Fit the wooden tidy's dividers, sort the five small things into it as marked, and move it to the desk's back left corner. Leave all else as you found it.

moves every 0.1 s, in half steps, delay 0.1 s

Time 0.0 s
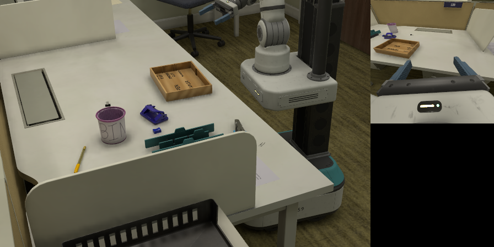C530 R516681794417524450447489584110e574587776

hold
B500500502
B499500507
B499500515
B499500527
B498500537
B497499548
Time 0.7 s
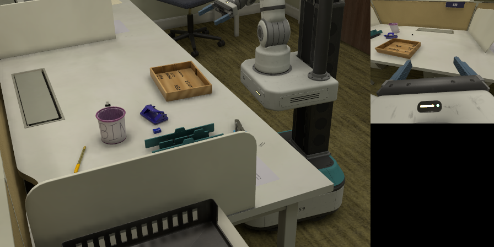C530 R515681791418524448445489583110e574587775

R500500500 B496499557
R498500498 B496499567
B496499576
R500500498 B496498585
B495497592
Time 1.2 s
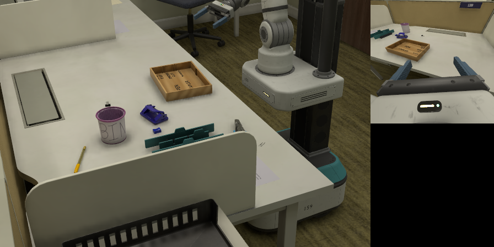C530 R511681778427524436433489573110e572587772

B494497599
B494497605
B494495609
R499500502 B494495614
R500500496500498500500 B494494615
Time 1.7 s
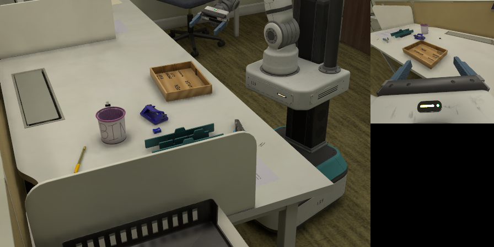C530 R509681756446524419416489553110e570587766

B493491615
B495494612
B494492613
B492489610
R499500504 B494492609
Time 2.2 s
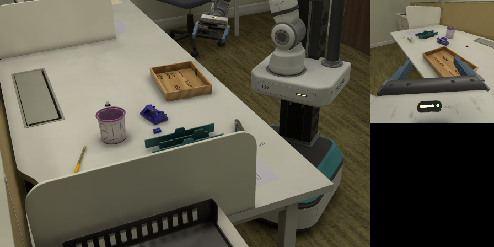C530 R514681730473524407404489525110e569587757

B492488605
B490488596
B493492589
B492488586
R493500508 B495490583
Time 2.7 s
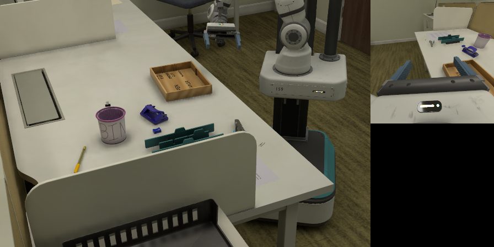C530 R528681705504525403401489493110e570587749

B496489582
B495487576
B498488571
R505500497 B498486564
R495502505500502500500 B499485555
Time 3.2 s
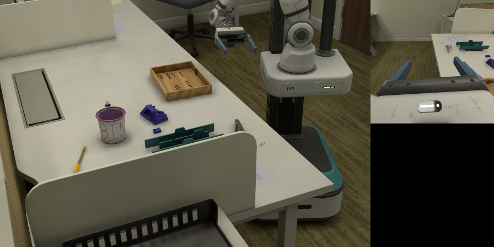C530 R543681692528524407406489469110e574587745

B500486549
B501484541
B501484532
B502484523
R498498500 B503484514
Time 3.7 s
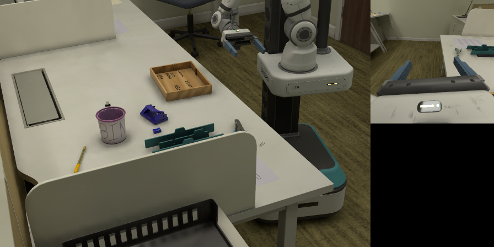C530 R551681687538524411410489458110e576587743

B508484507
R500500500 B516483504
B525484505
B534485512
B542486515
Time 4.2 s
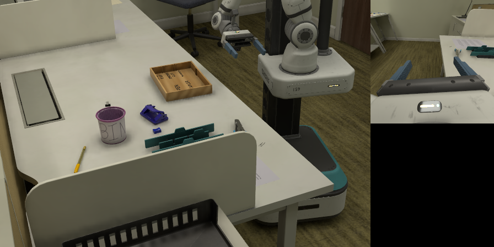C530 R551681682537524410409489459110e577587739

B549487517
B555488518
B559489519
B563490519
B565491519
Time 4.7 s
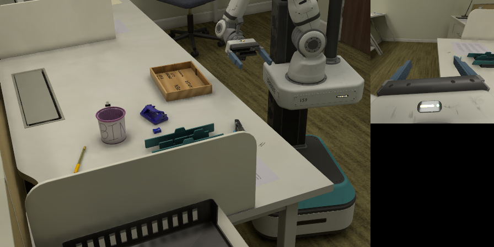C530 R553681657537524410409489460110e579587715

B565492519
B564492519
B561493519
B557494519
B552494520
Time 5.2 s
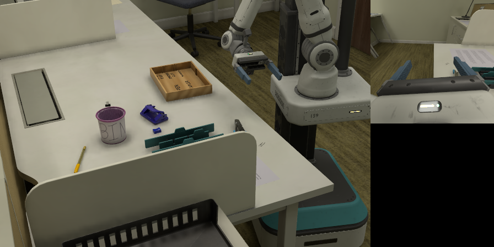C530 R557681626537524410409489460110e583587684

B545495520
B537495520
B529496520
B520496520
hold
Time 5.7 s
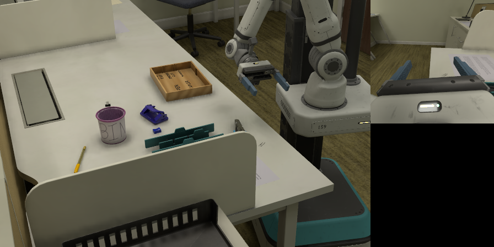C530 R559681607537524410409489460110e585587664

B503496512
B502497499
B504497485
B505497469
B506496453
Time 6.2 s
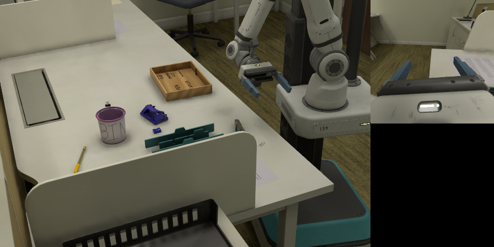C530 R560681605538524411409489459110e585587660

R498500500 B507496439
R498500500 B508497429
B509497422
R500500502 B510497412
R498500500500502500500 B511497403
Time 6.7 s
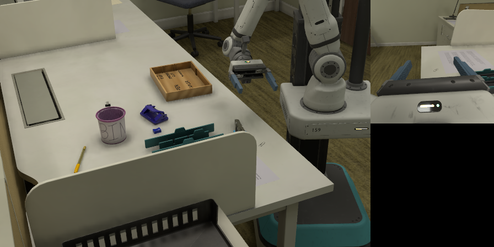C530 R547681612521524405404489475110e583587662

B510498397
B511498391
B511498386
B510500385
R504498503 B510499383
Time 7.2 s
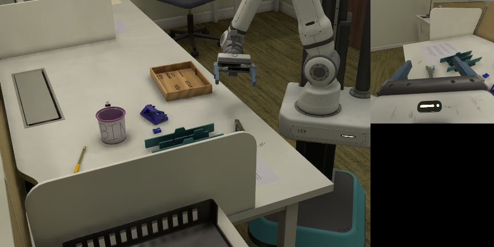C530 R532681626497524403401489500110e579587666

B511499385
B509502388
B511499389
B509502396
R507498498 B506504402
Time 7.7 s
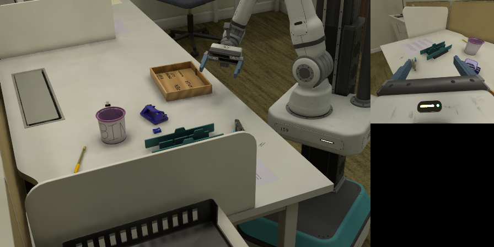C530 R518681650466524409406489533110e576587672

B507501410
B506503419
B506503427
B506503436
B504504448
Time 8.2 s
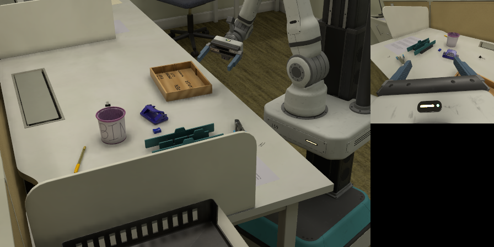C530 R515681668447524419415489552110e576587677

R504498497 B503504458
B501504470
R501500498500498500500
R500500500
R498500499
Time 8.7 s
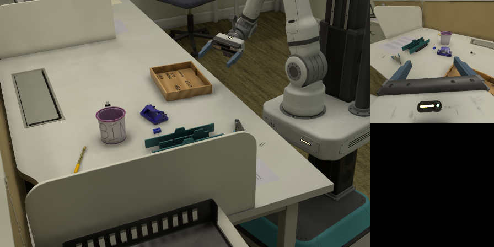C530 R516681674442524423419489558110e577587679

hold
hold
R497506483505498489460 B500500500
R492510465513496477460
R487516443520496467460
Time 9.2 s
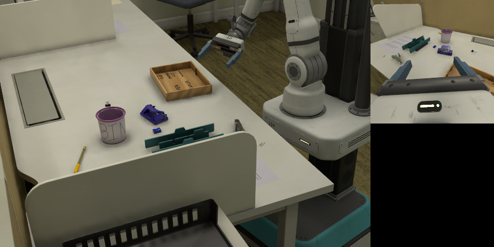C530 R516682673443529423418492557109e578586678

R485522429525496461460
R482524416533498458460
R478524407538502458460
R475526399537508464460
R472526396536512471460
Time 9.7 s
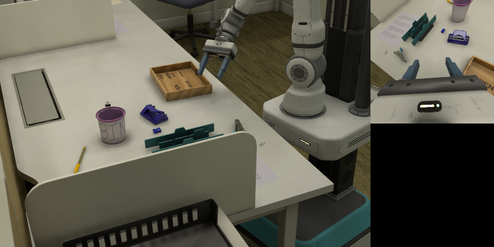C530 R511687652461565435417506556064e587582658

R469522392532518480462
R466520391528522487500
R464518390522528495500
R461518391514530502500
R461516391507532508500
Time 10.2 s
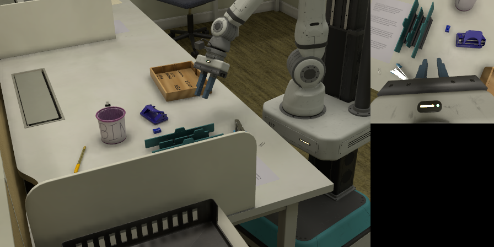C530 R502693624461583461430501572022e594581653

R463514396502534510500
R472508420498526510500
R482504449496516509500
R491502473497512505500
R491500473496510505500
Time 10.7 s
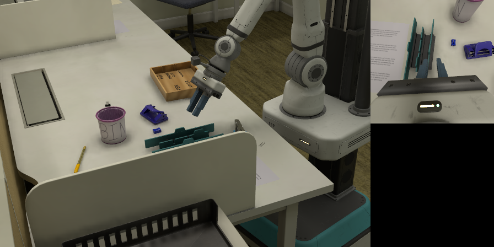C530 R495696604448580472448496585022e585582648

R490500471496508505500
R490500471495508506500
R491502472495508506500
R491502473495508506500
R487502463492512507500
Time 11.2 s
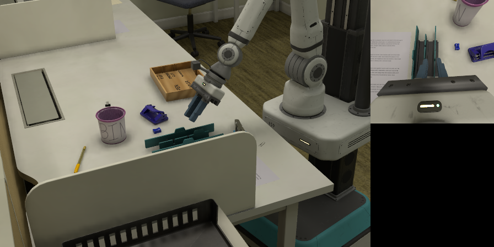C530 R493697597442577473455497589022e581582645

R482504454490516511500
R487504463492512507500
hold
R501496498
hold
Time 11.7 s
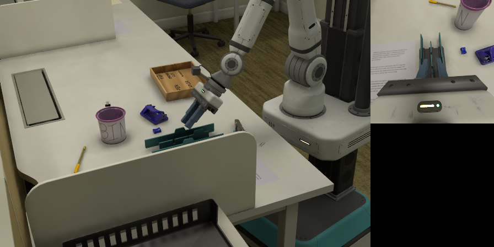C530 R490697590436572475463500593022e577584639

hold
R489516495499500502500
R479534488
R476546486500502500500
R481542489500502500493
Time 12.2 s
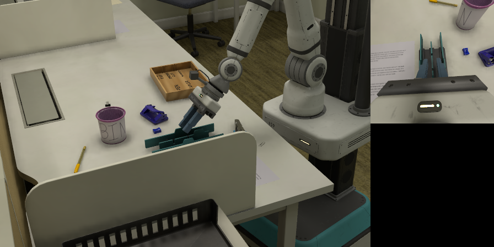C530 R487702588435572474463500593022e573585637

R490538493
R497534496
R500520500
hold
hold
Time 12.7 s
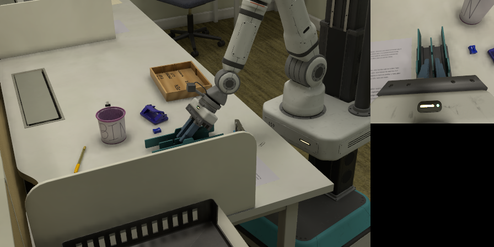C530 R485710587435572475464500593015e564589630

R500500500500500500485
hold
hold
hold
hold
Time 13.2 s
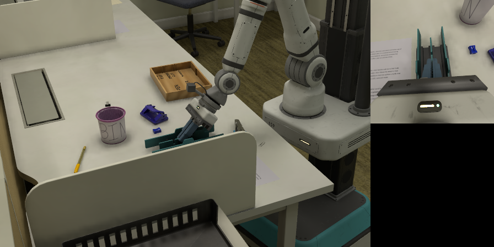C530 R485710587435572475464500593003e564589630

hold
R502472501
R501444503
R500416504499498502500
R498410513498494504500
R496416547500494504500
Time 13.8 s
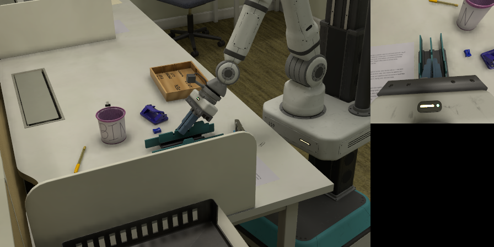C530 R485700587435571475464500593004e572586636

R495432584504496502500
R492460614508500497500
R493486627510504494500
R491502635509508491500
R492506638507510490500
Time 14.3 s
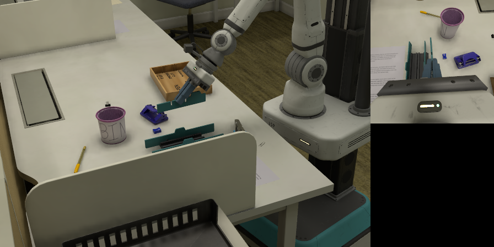C530 R484685608436572475461497592003e587582649

R494508639506512492500
R492508638505512494500
R492508638503510493500
R492506638502510492500
R492506638501510494500
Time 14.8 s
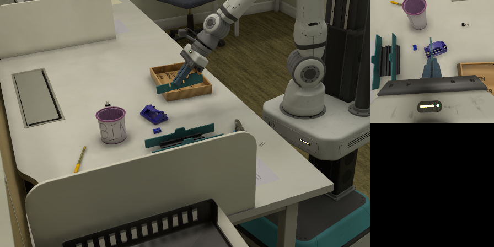C530 R482685639439577483468496595003e590581653

R491504635502510496500
R489504634501508498500
R491504635499506497500
R491502635498504499500
R490502633499502502500
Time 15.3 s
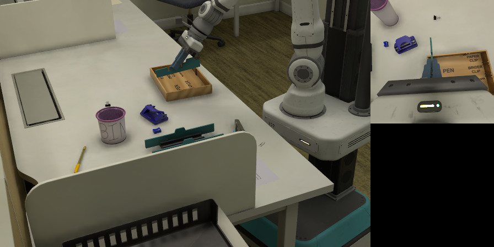C530 R480686677440579486474497597003e583582658

R489504630500498504500
R490510624497494505500
R494528597496494503500
R496546564496496500500
R497554530
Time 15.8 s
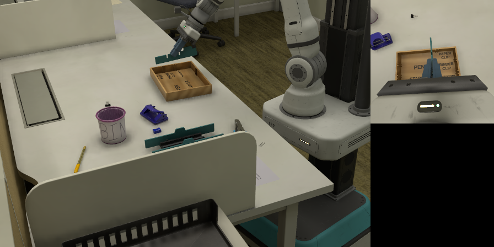C530 R478688709439577483472499596003e571586672

R499550511
R500530500
R501512498
hold
hold
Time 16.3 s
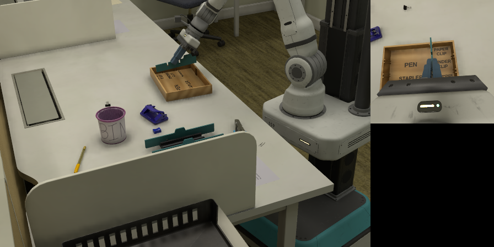C530 R478698713439577482471500596003e565589679

R499504497
R497512496498500499500
R497518496
R498520499
R498516499
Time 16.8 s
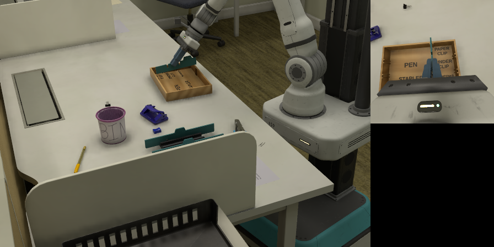C530 R478700712439577481471501596003e564590680

R495510497499500502500
R496508498497500505500
R501510498498500510500
R502508501498500508500
hold
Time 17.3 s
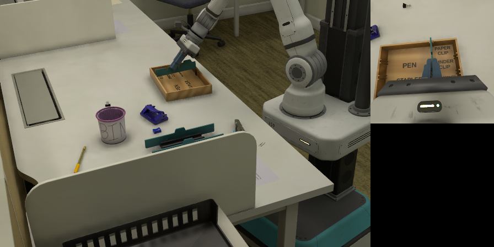C530 R477703712436575480471501596003e562591682

R500500500
hold
R500502500499500502500
R500510500498500504500
R500520500497500505500
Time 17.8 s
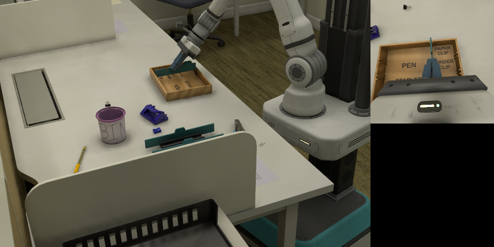C530 R477704712435573480471500596003e562592682

R500528500
R500528500499500502517
R500518500
hold
hold
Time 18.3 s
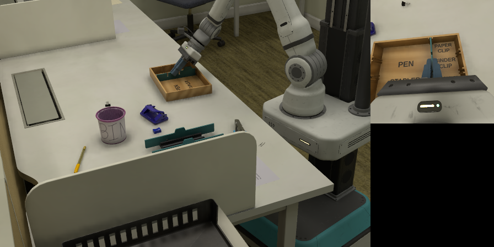C530 R477710712433571479471501596008e559594686

R500500500
hold
hold
hold
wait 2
R501472498
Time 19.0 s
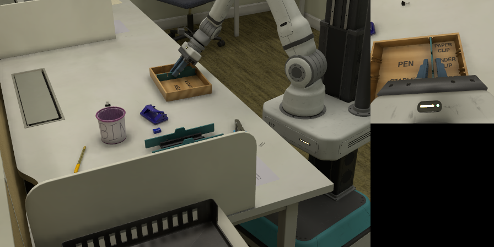C530 R477710712433571479471501596020e559594686

R502448492501500498503
R506442459501502494500
R511460421501504485500
R516480388502506481500
R517492375505504480500
